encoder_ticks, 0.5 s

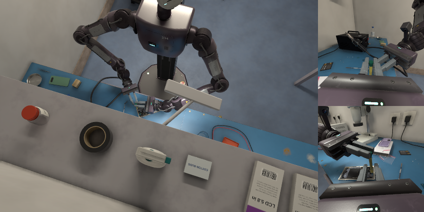R joints 45 62 -113 116 39 -10 48, 420 -86 97, 72 62 -33, 65 -76 0, 20. L joints 30 41 -68 98 -15 21 33, 440 -64 134, 19 -97 -15, -98 -19 -6, 13. Torso joints 747. Base. Camera 781 200 1459, -27 -8 -96, -30 95 0
2557,2749,767,3373,2493,1939,2593,20,2388,2520,1274,3158,1878,2286,2424,13,747,0,0,2048

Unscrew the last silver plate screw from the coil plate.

2558,2746,770,3370,2490,1937,2596,20,2395,2517,1276,3152,1869,2284,2431,0,747,0,0,2048
